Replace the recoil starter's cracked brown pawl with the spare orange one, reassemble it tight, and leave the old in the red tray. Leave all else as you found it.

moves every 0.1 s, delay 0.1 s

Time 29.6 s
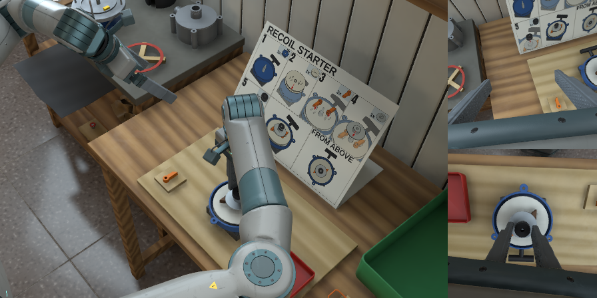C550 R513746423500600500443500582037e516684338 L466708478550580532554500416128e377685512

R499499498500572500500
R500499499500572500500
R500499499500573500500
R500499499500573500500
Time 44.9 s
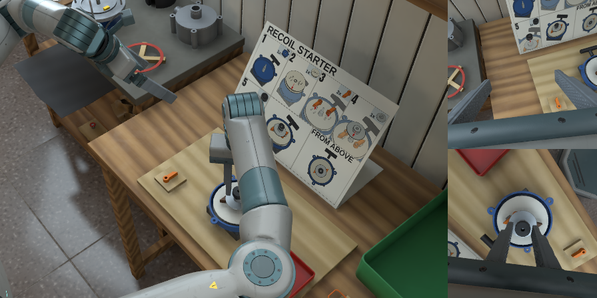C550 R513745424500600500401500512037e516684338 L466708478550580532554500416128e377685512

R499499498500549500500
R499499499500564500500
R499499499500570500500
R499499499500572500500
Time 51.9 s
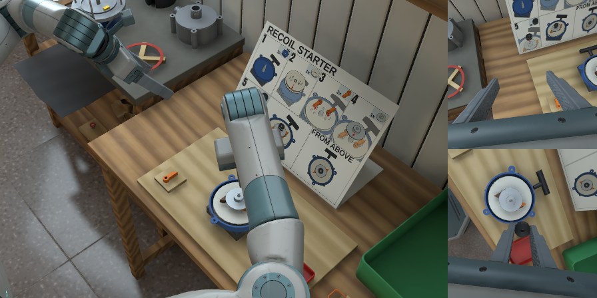C550 R522727410514599506599486507029e520675323 L466708478550580532554500416088e377685512

R540495443514537489500 L525513467500507500462
R540498442516537489500 L534518457500509500500
R540500442517536490500 L540521449500510499500
R540500442519536490500e494512431 L543523444500511499500
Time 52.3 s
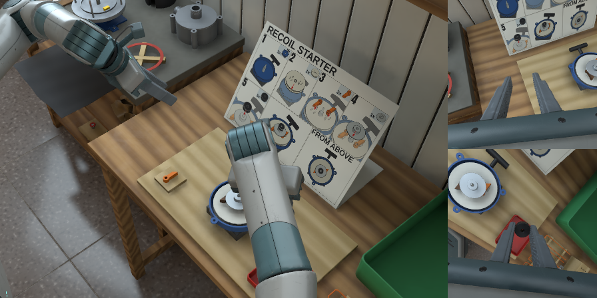C550 R535725393530595511590476463029e522676301 L473712469552581528548500412042e386687510

R540500442520535491500 L544524443500512499500e553517477
R539499443522534491500 L544524443500513499500e550515475
R538498444522532492500 L544523444500513498500e546515474
R534499449522529492500 L542525445501512498500e544517473
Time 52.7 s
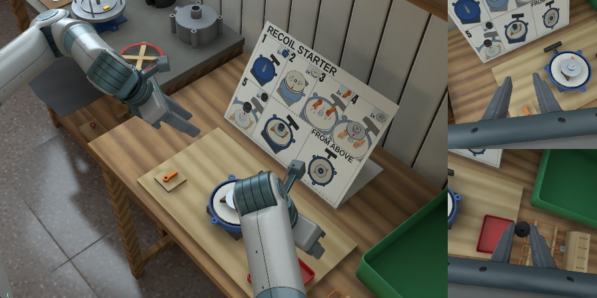C550 R549725374545587517565480426029e520679278 L488720451555580522537500407042e404692503

R530499455520524493500 L540525447501512497500
R522499467515518495500 L537525452501512497500
R515498477511512497500 L532525458500512497500
R507498488506507498500 L526524466500511497500
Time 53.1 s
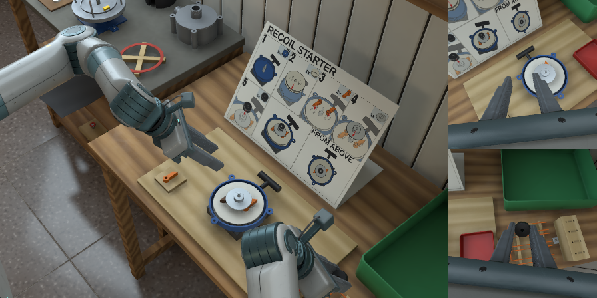C550 R560725358557579521539496408029e514684261 L502729434559579515523500403042e418698493

L520521474500510497500
L514517482500508497500
L509511488
R499499500 L504506494500503499500
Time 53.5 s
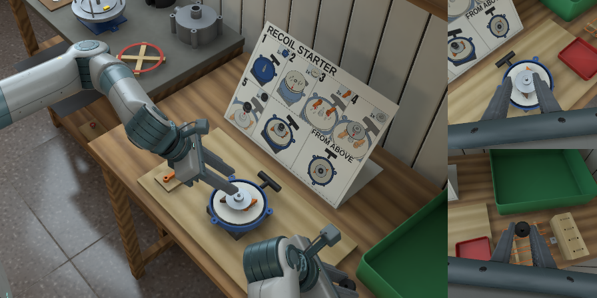C550 R562725355560577522534500406029e512686257 L510736424563577508512500401042e424704488

hold
hold
L499499500
hold
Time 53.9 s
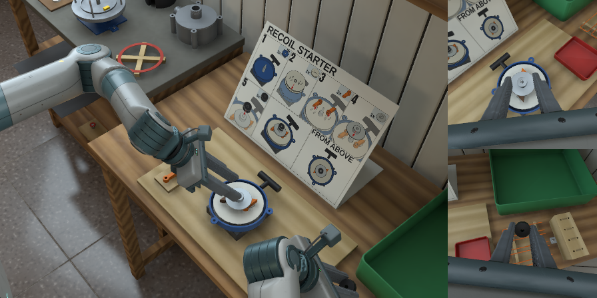C550 R562725355560577522534500406029e512686257 L511738422563577506510500400042e424705488

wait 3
R498498502
hold
R498498502
hold
R498499501
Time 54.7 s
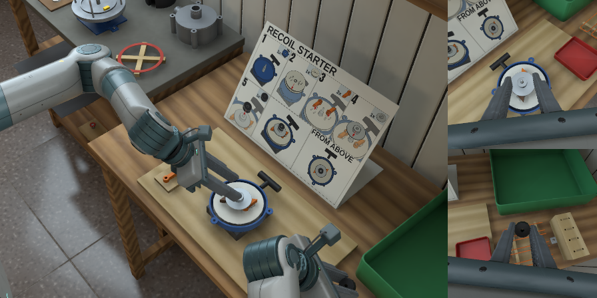C550 R562725356560577522534500406029e512686257 L511738422563577506510500400042e424705488

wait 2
L500502501500500499496
L502506502
L504513503
L505517503
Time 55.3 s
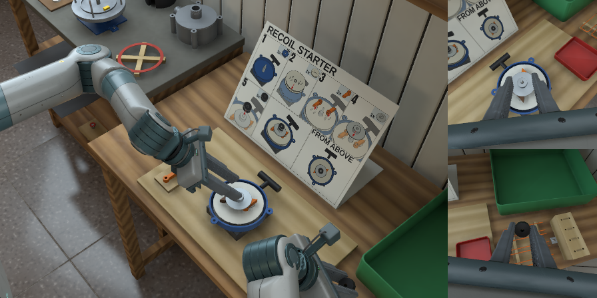C550 R561725356560577522534500406029e512686258 L512739422564577506510500400038e424706488

L505519502
L504517502500499500500
L503512501
L502508501
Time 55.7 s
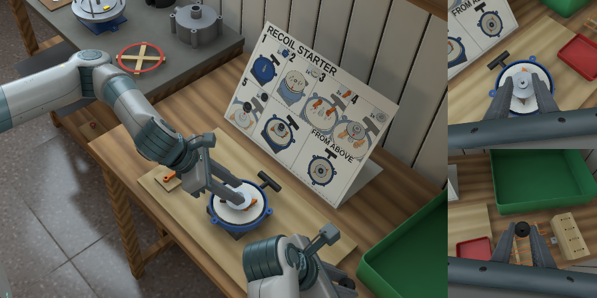C550 R562725356560577522534500406029e512686258 L513744423564577506510500400038e423709487

L500505500
hold
L499500500
hold
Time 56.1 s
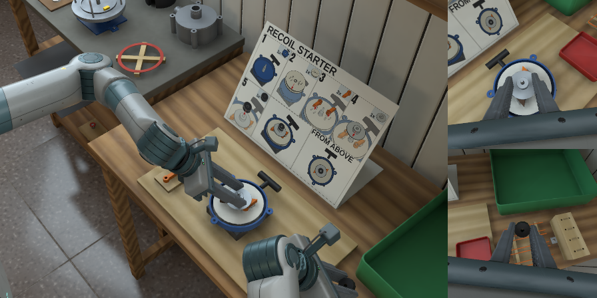C550 R562725356560577522534500406029e512686258 L514747423564577507510500401038e423711487

hold
hold
hold
L499498501
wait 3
L498499500500500500477
hold
hold
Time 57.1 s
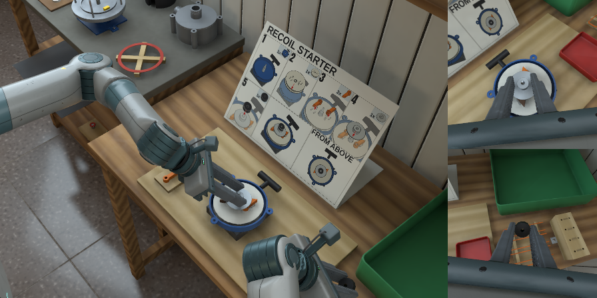C550 R562725356560577522534500406029e512686258 L515747423564577507510500401023e423711487

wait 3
L499497500
L499495500
L499490501
L499485501e501489503
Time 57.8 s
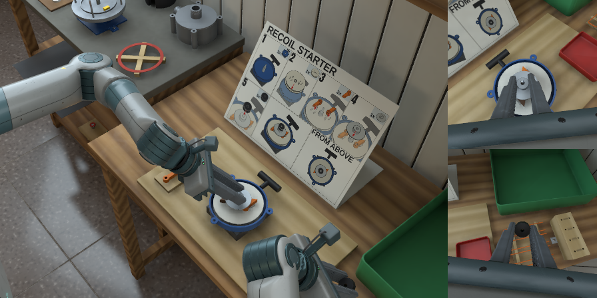C550 R562725356560577522534500406029e512686258 L514747423564577507510500401023e423711487

L498479502
L497476504
L494476511500498500500
L489480522500497500500
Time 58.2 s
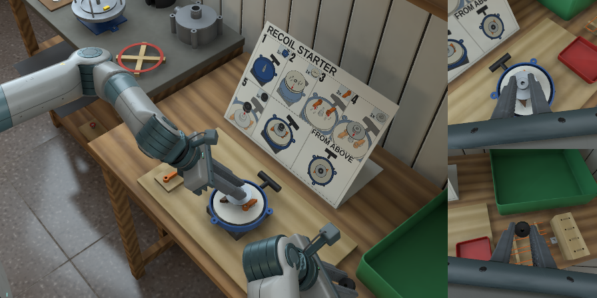C550 R562725356560577522534500406029e512686258 L514741423564577507510500401023e424707487

L484488534500495500500
L479496545500493500500
L477507551500491500500
L476518553500490500500e460508524
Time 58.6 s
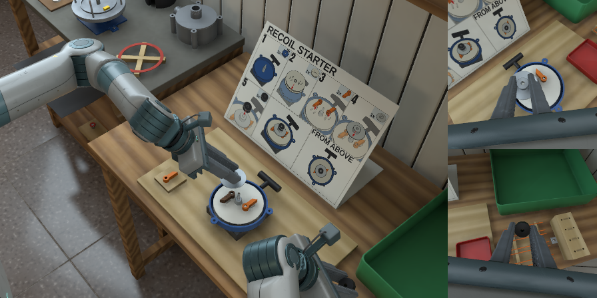C550 R561725356560577522534500406029e512686258 L510737433563577510515500401023e418704492

L477529550500490500500
L479538544500491500500
L483542536500492500500
L487543527500493500500
